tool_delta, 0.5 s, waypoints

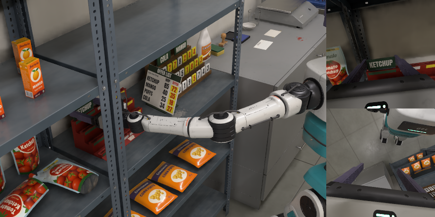R 713 694 1754, 0 100 0, -93 0 -37, 128. L -325 884 1433, -82 8 57, 57 0 82, 103. Base. Camera 1040, -1 53 85, 100 3 0

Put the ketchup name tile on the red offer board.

R500500500 L495499499500500499513 B500500500
